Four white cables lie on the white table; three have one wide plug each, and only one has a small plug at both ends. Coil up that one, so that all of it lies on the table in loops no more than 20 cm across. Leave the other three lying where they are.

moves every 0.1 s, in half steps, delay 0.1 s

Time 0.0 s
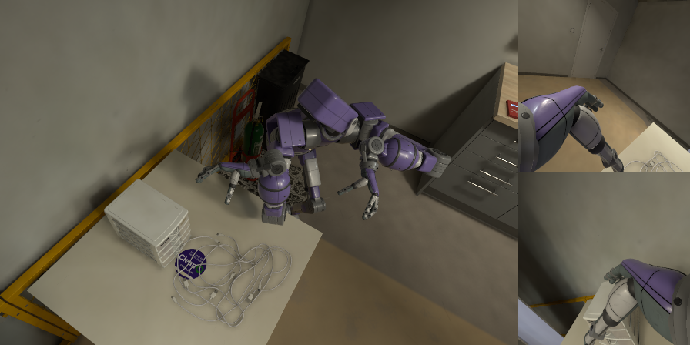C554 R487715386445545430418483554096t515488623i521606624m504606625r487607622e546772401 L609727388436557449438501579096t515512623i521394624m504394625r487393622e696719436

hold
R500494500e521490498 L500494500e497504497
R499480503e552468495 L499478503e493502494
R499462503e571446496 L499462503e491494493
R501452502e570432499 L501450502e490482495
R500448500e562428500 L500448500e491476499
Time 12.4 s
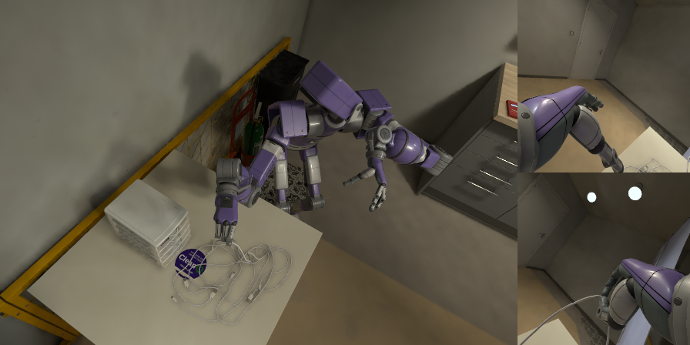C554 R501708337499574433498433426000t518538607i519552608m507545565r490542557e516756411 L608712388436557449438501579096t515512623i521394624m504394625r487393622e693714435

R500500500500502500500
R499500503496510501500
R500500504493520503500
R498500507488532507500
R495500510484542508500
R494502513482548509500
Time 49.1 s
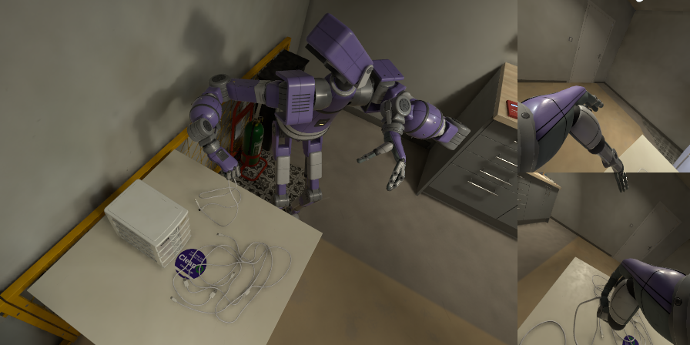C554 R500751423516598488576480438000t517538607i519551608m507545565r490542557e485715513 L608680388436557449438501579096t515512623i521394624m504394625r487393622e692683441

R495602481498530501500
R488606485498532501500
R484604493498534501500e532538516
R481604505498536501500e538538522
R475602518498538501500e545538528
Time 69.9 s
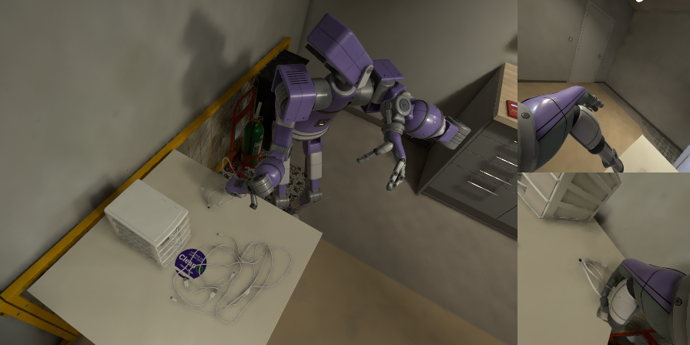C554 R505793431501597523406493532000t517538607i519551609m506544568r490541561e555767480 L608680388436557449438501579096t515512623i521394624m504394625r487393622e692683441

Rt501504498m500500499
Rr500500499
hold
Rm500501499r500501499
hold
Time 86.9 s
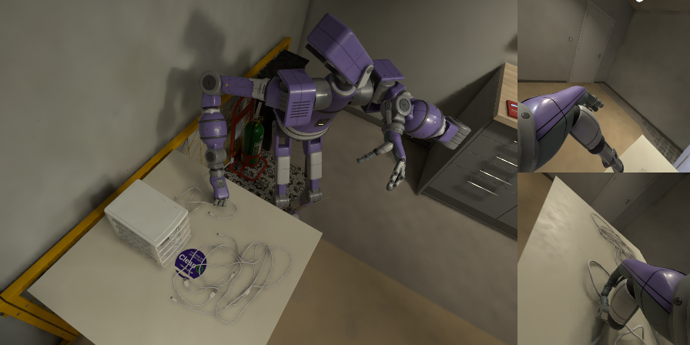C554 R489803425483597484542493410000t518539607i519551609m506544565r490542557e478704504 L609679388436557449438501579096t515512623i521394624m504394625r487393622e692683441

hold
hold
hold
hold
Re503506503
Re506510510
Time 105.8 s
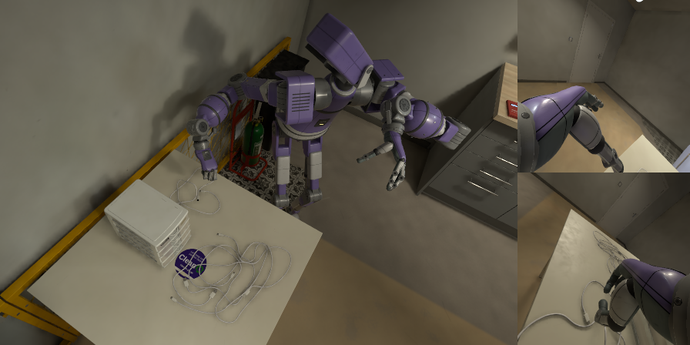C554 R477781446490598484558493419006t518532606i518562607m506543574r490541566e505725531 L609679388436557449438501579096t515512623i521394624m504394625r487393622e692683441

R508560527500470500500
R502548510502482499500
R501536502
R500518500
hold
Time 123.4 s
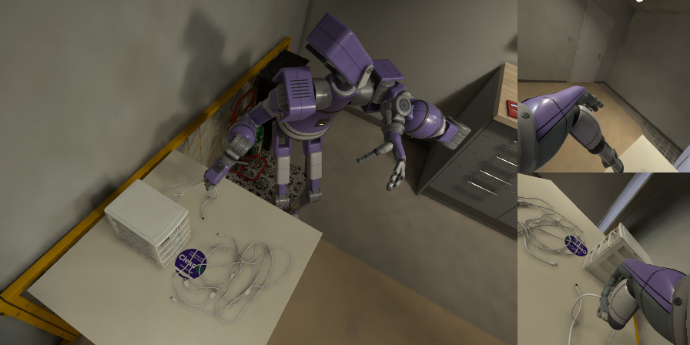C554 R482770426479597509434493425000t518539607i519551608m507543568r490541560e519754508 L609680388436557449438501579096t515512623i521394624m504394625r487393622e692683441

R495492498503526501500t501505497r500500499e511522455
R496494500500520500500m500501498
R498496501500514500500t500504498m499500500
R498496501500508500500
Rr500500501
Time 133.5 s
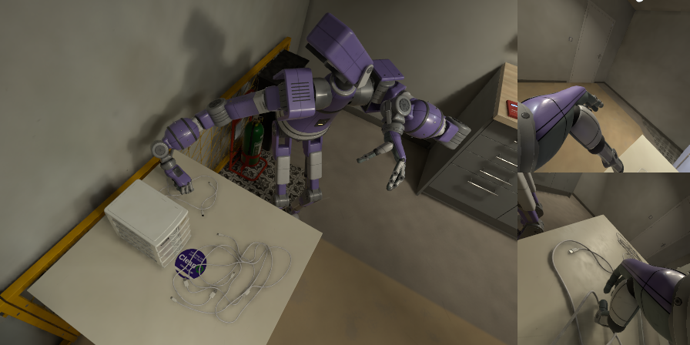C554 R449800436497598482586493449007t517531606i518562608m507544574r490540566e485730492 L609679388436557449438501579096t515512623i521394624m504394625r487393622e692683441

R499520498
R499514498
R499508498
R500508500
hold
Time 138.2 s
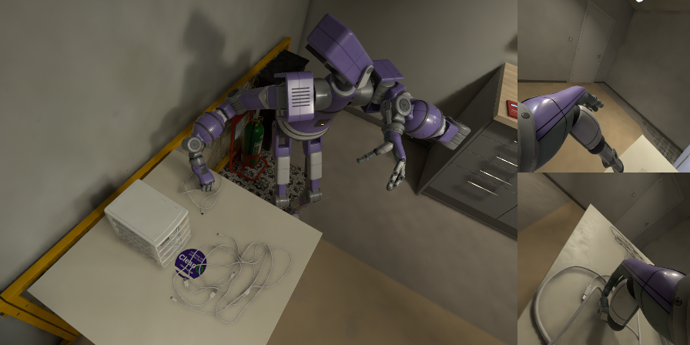C554 R473803443492598483567493426000t518537606i519554608m507545566r490541559e504737519 L608679388436557449438501579096t515512623i521394624m504394625r487393622e692683441

Rt499493500r500499504
Ri500503500m499499505
hold
hold
hold
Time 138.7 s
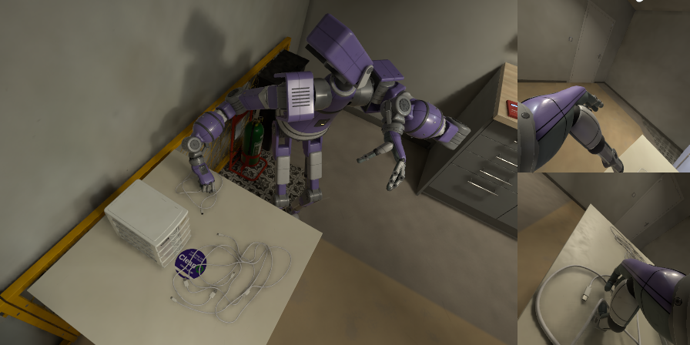C554 R473803443492598483567493426014t517526607i517568608m506543573r490540566e504737519 L609680388436557449438501579096t515512623i521394624m504394625r487393622e692683441

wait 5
R500496500
R500492500
R500486500
R500478500
R500470500
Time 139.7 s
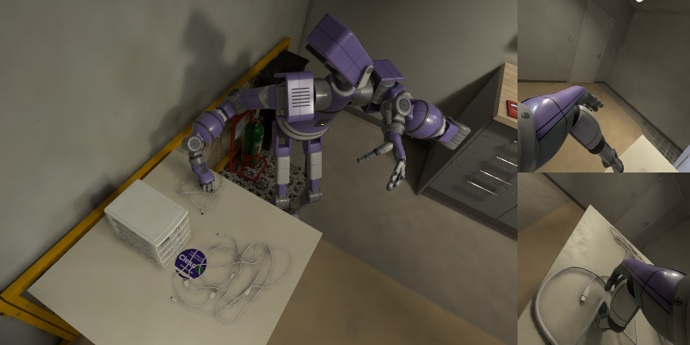C554 R473801443492598484567493426014t517526607i517568608m506543574r490540566e503736520 L609680388436557449438501579096t515512623i521394624m504394625r487393622e692683441

R500466500
R500460500
R500460500
R500474500
R500492500
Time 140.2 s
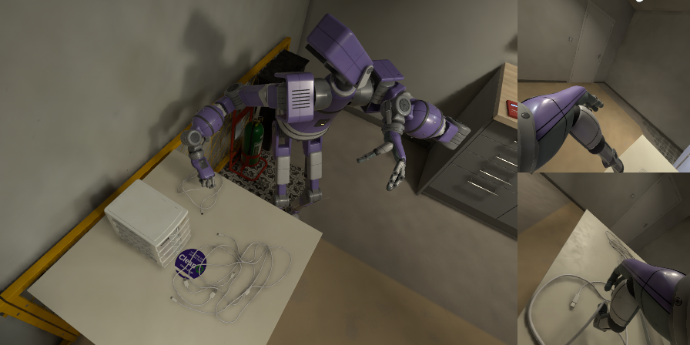C554 R473791443492598483567493426014t517526607i517568608m506543574r490540566e502732523 L609679388436557449438501579096t515512623i521394624m504394625r487393622e692683441

hold
hold
hold
hold
R498478501500512500500
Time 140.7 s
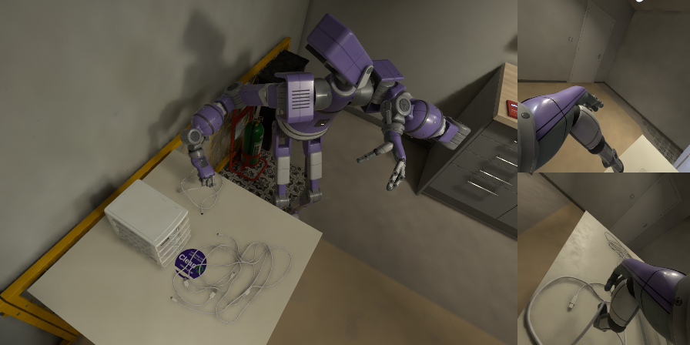C554 R473790443492598484567493426014t517526607i517568608m506543574r490540566e502732523 L609679388436557449438501579096t515512623i521394624m504394625r487393622e692683441

R494452502500528500500
R488430502500544500500
R481416495499554498500
R475422486499560498500
R472436479499562498500
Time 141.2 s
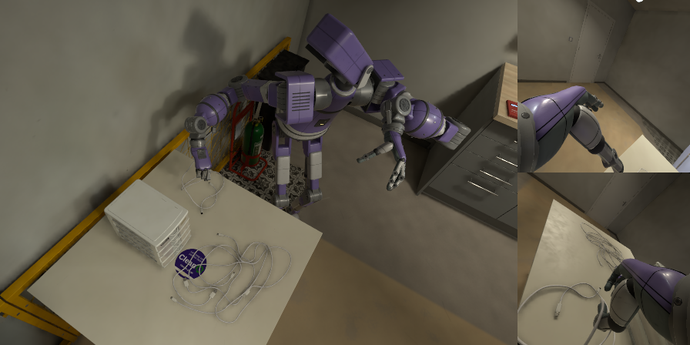C554 R470774442487598487537493407014t517526607i517568608m506543574r490540566e505727529 L609679388436557449438501579096t515512623i521394624m504394625r487393622e692683441

R469446471499562498500
R467450465499564498500
R464458458499562498500e477514468
R462464451499562498500
R462472452499554498500
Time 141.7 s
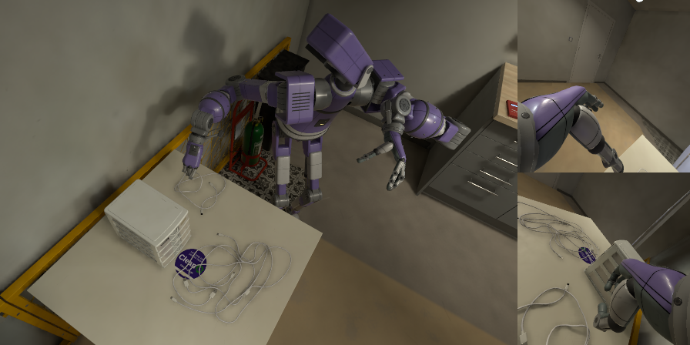C554 R461761433484599496480493402014t517526607i517568608m506543574r490540566e501725528 L609680388436557449438501579096t515512623i521394624m504394625r487393622e692683441

R466478457500546500500
R472486466500534500500
R479490474500524500500
R490496487500514500500
hold
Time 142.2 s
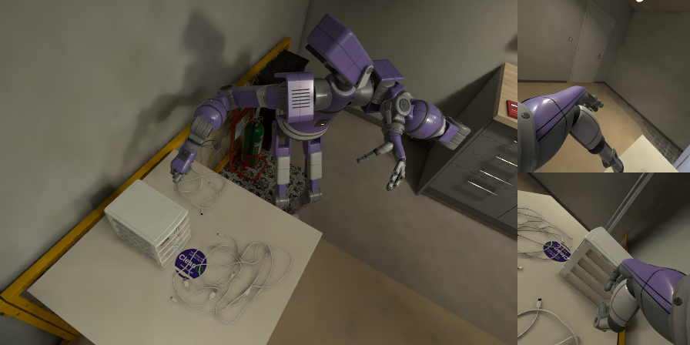C554 R453756424484599501449493414014t517526607i517568608m506543574r490540566e493729515 L608680388436557449438501579096t515512623i521394624m504394625r487393622e692683441

hold
hold
R504508500500488500500t501503500i500497500
R510518503500474500500t501502499i500498499
R517528506501458502500t500504498i500496498m500500498r500501498
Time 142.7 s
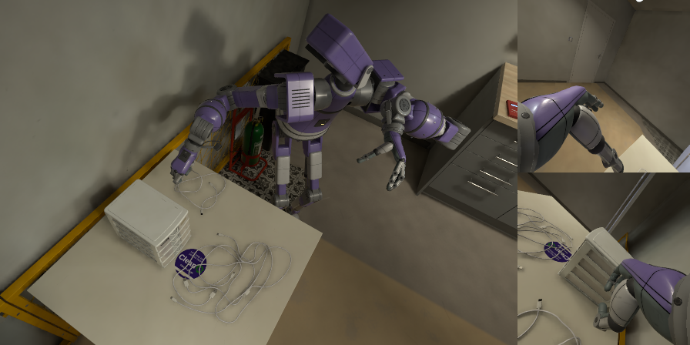C554 R454757424484599500453493412013t517527607i517567608m506543574r490540566e493729515 L608680388436557449438501579096t515512623i521394624m504394625r487393622e692683441

R524536508499448503500t500504500i500496500m501500500r500501500
R529538508498444501500t500500499i500498500
R531538509500444500500t500499501i500499501r500500501
R533538509501442502500t500498500
R536540510499442503500t500502500i500497499m499500499r500500499
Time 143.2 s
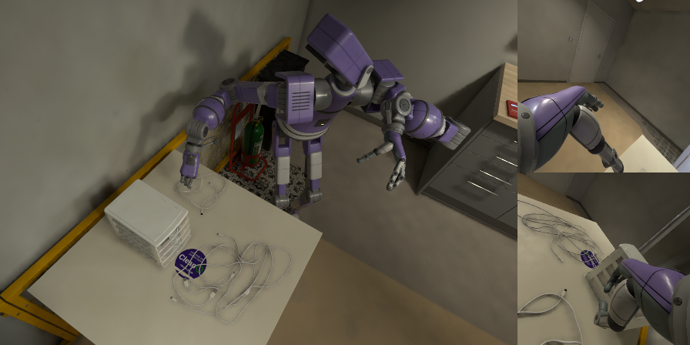C554 R461767426484598493500493400009t517529606i518563608m507543574r490541566e495725521 L609679388436557449438501579096t515512623i521394624m504394625r487393622e692683441

R543550511498444501500t500501500i500499500m499500500r500499500
R553564514500444500500t500502499i500497499m500500499r500500499
R553572516501442502500t500501500i500500501m500500501r500500501
R546574514501444502500
R531570509500452500500
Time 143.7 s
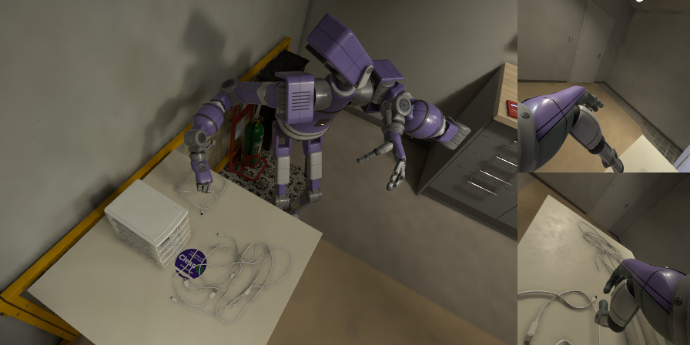C554 R474782429488598485550493414006t517531606i518562608m506543573r490541566e496727521 L609680388436557449438501579096t515512623i521394624m504394625r487393622e692683441

R519560504500466500500
R507546502501482502500
R502534499
R500518500
hold
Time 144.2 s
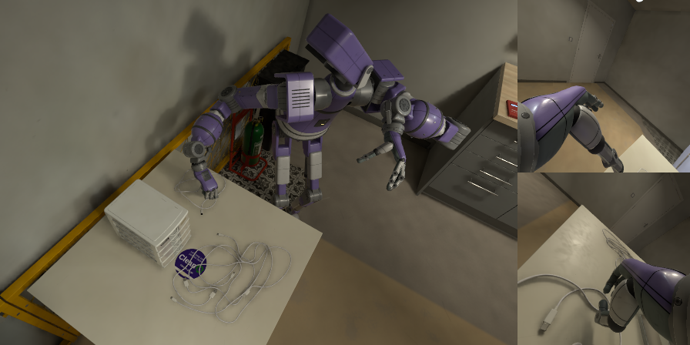C554 R478796430491598483567493426006t517532606i518562608m506543574r490541566e496732516 L609679388436557449438501579096t515512623i521394624m504394625r487393622e692683441

R498500501
hold
R500502500
R501516502
R501530504501502497500
R501532504
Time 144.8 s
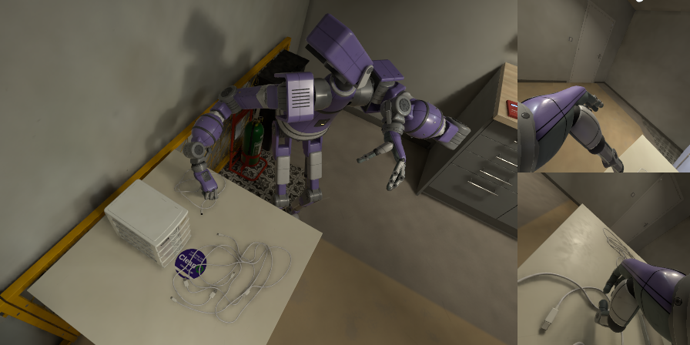C554 R477797430491598483567493426006t517532606i518562608m506543574r490541566e497733516 L609679388436557449438501579096t515512623i521394624m504394625r487393622e692683441

R500528500500500500500
R499520498
R499514498
R499510498
R497508499
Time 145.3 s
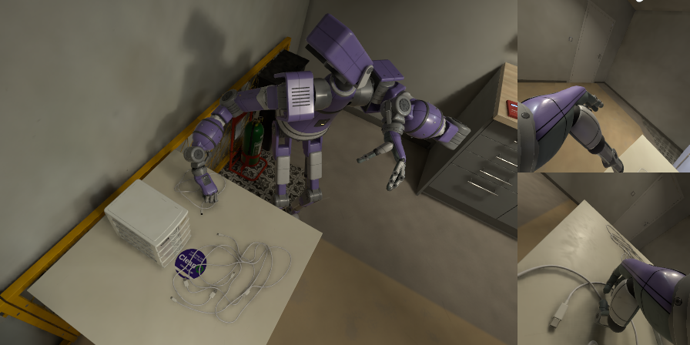C554 R478804430492598483567493426006t517532606i518562608m506543574r490541566e498736514 L609680388436557449438501579096t515512623i521394624m504394625r487393622e692683441

hold
R500500500
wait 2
Rt500502501i500497500
Rt500504501i500494500
Rt500504500
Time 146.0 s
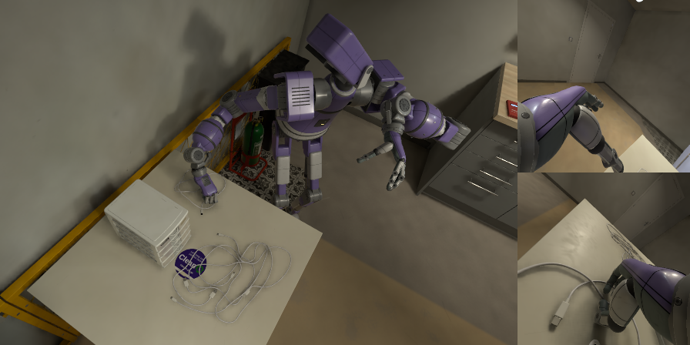C554 R477805430492598483567493426006t517532606i518562608m506543574r490541566e498736513 L609679388436557449438501579096t515512623i521394624m504394625r487393622e692683441

Rt500504500i501494500
Ri501494499
Ri501495499
Rt500502499
Rt500503500i500496499
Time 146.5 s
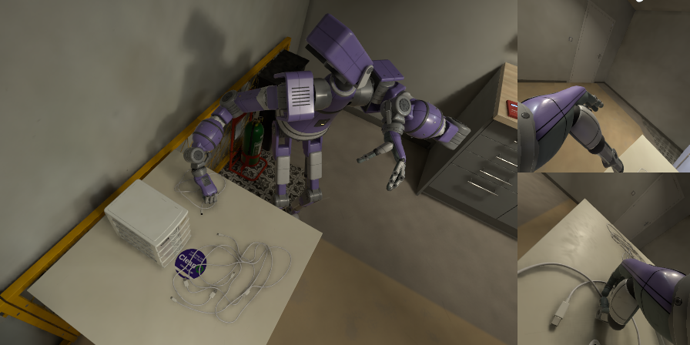C554 R477805430492598483567493426000t517537607i519553608m506543574r490541566e498736513 L609680388436557449438501579096t515512623i521394624m504394625r487393622e692683441

Rt500504500i500495499
Rt500504500
Rt500501499i500499499
Rt501504497i501496497m500501499r500500499
Rm500500497r500500497
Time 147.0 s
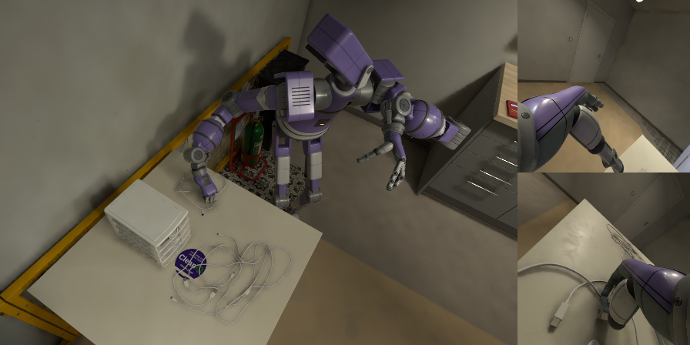C554 R477805430492598483567493426000t517538608i519551609m506543574r490541566e498736513 L609679388436557449438501579096t515512623i521394624m504394625r487393622e692683441

Rt501504498
Rm500500497r500500497
Rm500500497r500500497
Rr500501498
R500498500
R499488498
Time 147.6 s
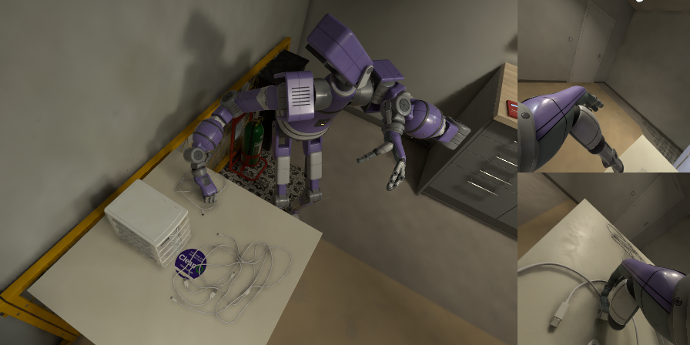C554 R477805430492598483567493426000t517538607i519551608m506543569r490541561e498736513 L609679388436557449438501579096t515512623i521394624m504394625r487393622e692683441

R500476500
R496468517500506500500
R488468537500512500500
R479478540500520500500r500500499
R470490533500526500500
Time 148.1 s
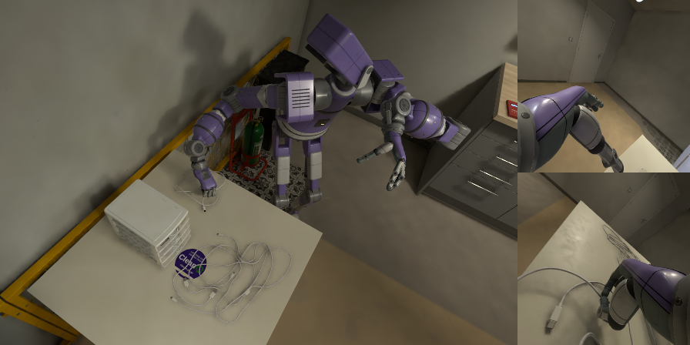C554 R476798435491598484562493422000t517538607i519551608m506543569r490542561e499733518 L609679388436557449438501579096t515512623i521394624m504394625r487393622e692683441

R466498524500532500500m500501499
R467504515500534500500
R469508508500534500500
R471512503500534500500
R480514497500528500500
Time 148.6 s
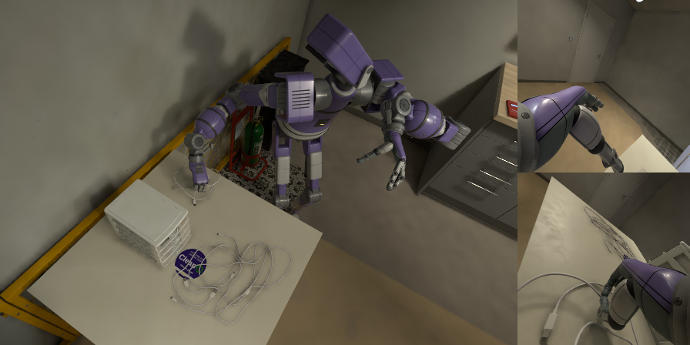C554 R467798440487598488536493407000t517538607i519551608m506544568r490542560e503733524 L609679388436557449438501579096t515512623i521394624m504394625r487393622e692683441

R488516496500520500500m500500499
R496518495500506500500r500500499
R502518493500496500500t501505498
hold
R501504497
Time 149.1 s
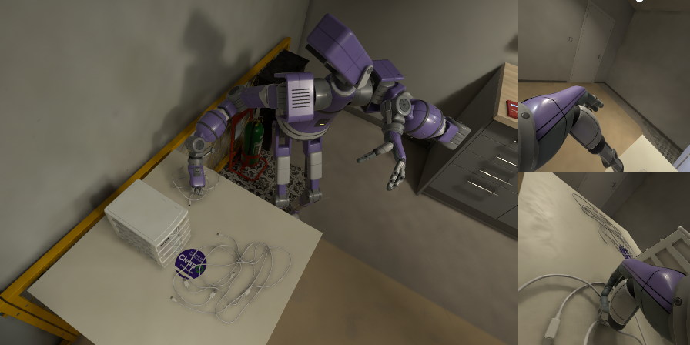C554 R465803438486598489527493404000t517538607i519551608m506544567r490542559e505735522 L608679388436557449438501579096t515512623i521394624m504394625r487393622e692683441

Ri501495497m500500499
hold
Rr500501499
hold
hold
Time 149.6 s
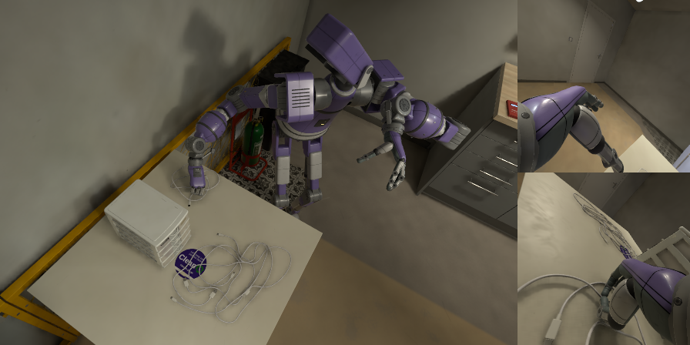C554 R465803438486598489527493404000t517538607i519551608m506544566r490542559e504735522 L608679388436557449438501579096t515512623i521394624m504394625r487393622e692683441

Rt500501498i500500498m500500501r500499501
Rt500494500i499509499m500498504r500499505
Rt500489501i498515500m500500504r500499506
Rt500489500i498514500m500500503r500499506
Ri499508500m500500502
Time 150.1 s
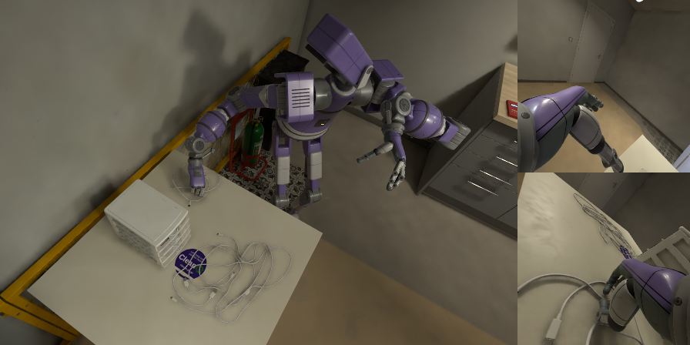C554 R465803438486598489527493404007t517531607i518562608m506543570r490541563e504735522 L609680388436557449438501579096t515512623i521394624m504394625r487393622e692683441

Rm500500504
hold
hold
hold
hold
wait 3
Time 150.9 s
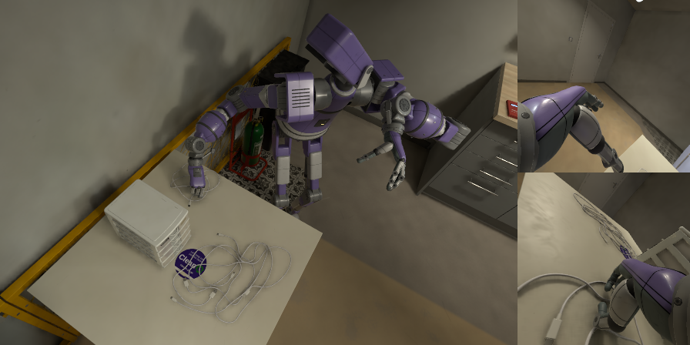C554 R465803438486598489527493404014t517527606i517567608m506544574r490540566e504735522 L609679388436557449438501579096t515512623i521394624m504394625r487393622e692683441

hold
R500496500
R500492500
R500484500
R500478500
R501472502
R500466500
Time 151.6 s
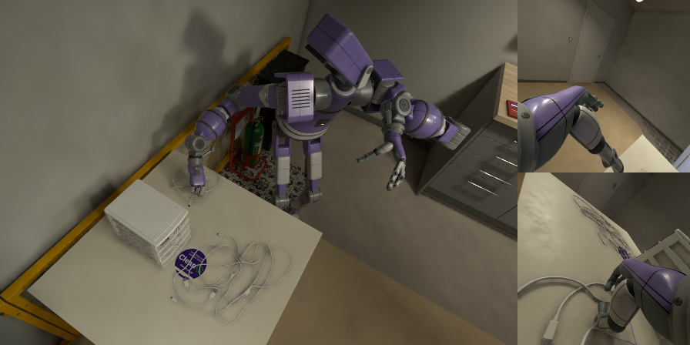C554 R465800438486598489527493404014t517527606i517567608m506544574r490540566e504734523 L609679388436557449438501579096t515512623i521394624m504394625r487393622e692683441

R500460500
R502460499
R500474500
R500492500
hold
